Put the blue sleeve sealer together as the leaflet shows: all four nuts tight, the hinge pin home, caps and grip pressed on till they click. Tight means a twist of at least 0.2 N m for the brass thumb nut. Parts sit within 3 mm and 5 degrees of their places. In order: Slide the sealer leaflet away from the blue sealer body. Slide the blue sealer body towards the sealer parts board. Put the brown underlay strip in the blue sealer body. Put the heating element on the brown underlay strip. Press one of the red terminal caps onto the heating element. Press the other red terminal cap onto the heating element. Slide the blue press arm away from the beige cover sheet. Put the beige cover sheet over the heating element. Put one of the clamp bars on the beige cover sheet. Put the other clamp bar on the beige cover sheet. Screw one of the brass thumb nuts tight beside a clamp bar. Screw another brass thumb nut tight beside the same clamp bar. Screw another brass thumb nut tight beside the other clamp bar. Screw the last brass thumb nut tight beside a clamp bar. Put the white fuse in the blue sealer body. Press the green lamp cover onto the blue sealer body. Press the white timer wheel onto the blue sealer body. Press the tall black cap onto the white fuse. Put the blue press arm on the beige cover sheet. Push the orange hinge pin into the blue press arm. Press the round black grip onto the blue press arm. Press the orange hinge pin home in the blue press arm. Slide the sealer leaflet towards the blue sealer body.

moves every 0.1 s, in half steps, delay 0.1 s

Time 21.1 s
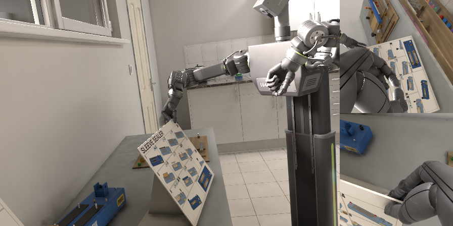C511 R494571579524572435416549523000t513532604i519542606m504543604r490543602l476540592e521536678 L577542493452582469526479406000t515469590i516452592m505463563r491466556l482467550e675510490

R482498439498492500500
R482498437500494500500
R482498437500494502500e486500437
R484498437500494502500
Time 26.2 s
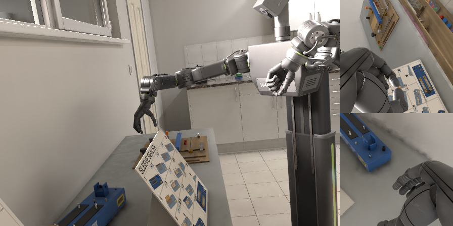C511 R467574578534586462406528479052t512507605i518572606m503572605r490572602l477574592e516534663 L577542493452582469526479406000t515469590i516452592m505463563r491466556l482467550e675511490

R482570563513466523500
R482576561513466523500
R487582549511472519500
R492584536507482512500l500502499
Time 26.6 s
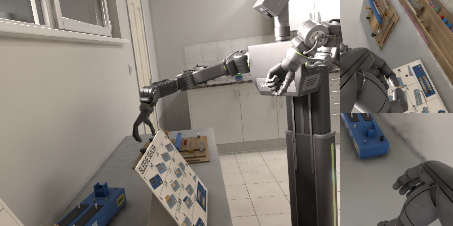C511 R464587589528593476410518461052t512507605i518571606m503572605r490572602l477572592e518538669 L577542493452582469526479406000t515469590i516452592m505463563r491466556l482467550e675511490

R497572518504492506500
R500556508
R502532502500498502500
hold
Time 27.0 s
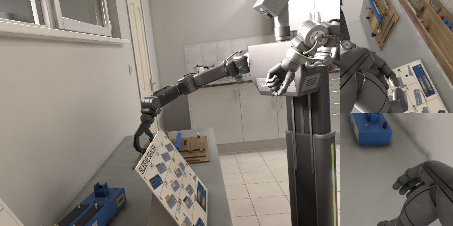C511 R463600593526594480411515456052t512507605i518571606m503572605r490572602l478572593e520542670 L577542493452582469526479406000t515469590i516452592m505463563r491466556l482467550e675511490

hold
hold
hold
B505503502
B513508506
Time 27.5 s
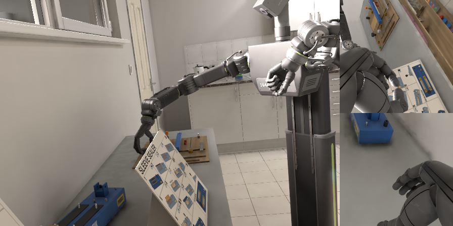C511 R463601593526594480412515456052t512507605i518571606m503572605r490572602l478572593e520543669 L577542493452582469526479406000t515469590i516452592m505463563r491466556l482467550e675511490

B522515510
B531521514
B539526518
B545530521
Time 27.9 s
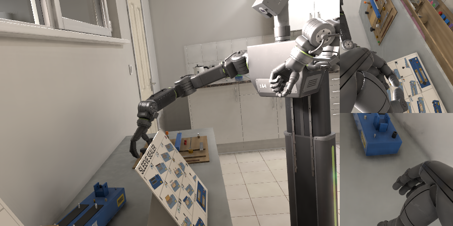C511 R459601576526594480413514453052t512507605i518571606m503572605r490572602l478572593e515543657 L577542481453582467529479407000t515469590i516452592m505463563r491466556l482467550e674510482

B550534523
B553536525
B555537526
B555537526
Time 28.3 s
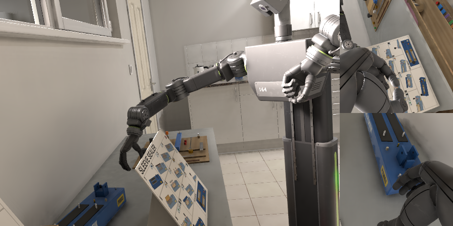C511 R454601540528594482416515447052t512507605i518571606m503572605r490572602l478572593e504543627 L578542453455582464535479409000t515469590i516452592m505463563r491466556l482467550e674510463

B554537525
B551534524
B546531521
B540526518
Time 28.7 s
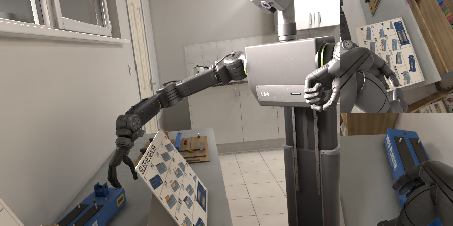C511 R450601503529594485420515441052t512507605i518571606m503572605r490572602l478572593e495543592 L580542424458582461541479411000t515469590i516452592m505463563r491466556l482467550e677511441

B532521515
B524516511
B514510507
hold
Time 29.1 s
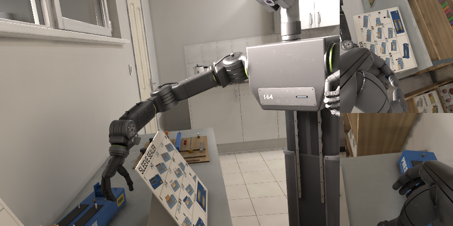C511 R450601482529595486423515438052t512507605i518571606m503572605r490572602l478572593e490543571 L583542408459582460545479413000t515469590i516452592m505463563r491466556l482467550e679511427

hold
hold
hold
hold
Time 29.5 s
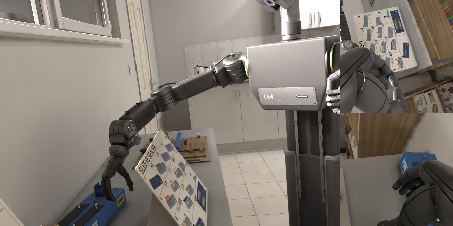C511 R450600482529594485423514438052t512507605i518571606m503572605r490572602l478572593e490543568 L583541409459582459545479413000t515469590i516452592m505463563r491466556l482467550e679511426

hold
hold
hold
hold
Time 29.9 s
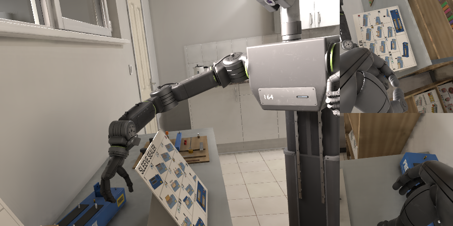C511 R450601481530594486423515438052t512507605i518571606m503572605r490572602l478572593e490543568 L583542408460582459545479413000t515469590i516452592m505463563r491466556l482467550e679511426

hold
hold
R495500509501496502500
R490498520502492507500
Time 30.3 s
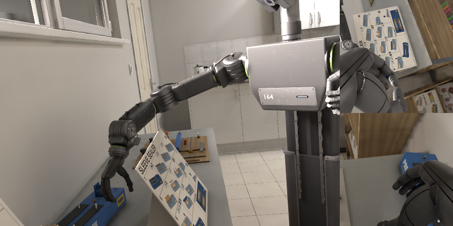C511 R450601481530594486423515438052t512507605i518571606m503572605r490572602l478572593e490543568 L583542408459582459545479413000t515469590i516452592m505463563r491466556l482467550e679511426

R481500538503486511500
R473500551504480516500
R465502565505474518500
R459502572506468522500
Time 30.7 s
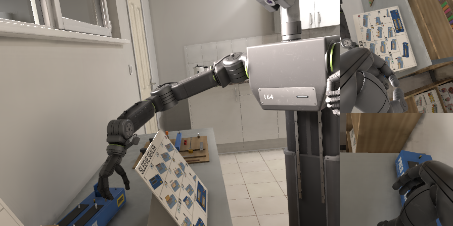C511 R446601487524597490428511432052t512507605i518571606m503572605r490572602l478572593e490543571 L583542408459582459545479413000t515469590i516452592m505463563r491466556l482467550e679511426

R457502579506466524500
R455502581508466525500
R456502581508466525500
R457502579508466525500
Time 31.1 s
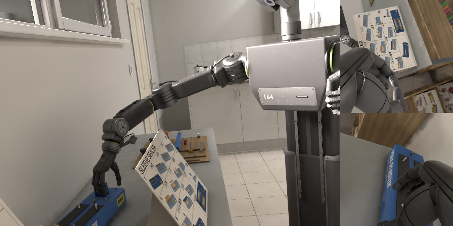C511 R438602501511599497442504419052t512507605i518571606m503572605r490572602l478572593e491541578 L583542408459582459545479413000t515469590i516452592m505463563r491466556l482467550e679511426

R456504581508466525500
R455502579506468522500
R459502574506470522500
R466502563505472520500
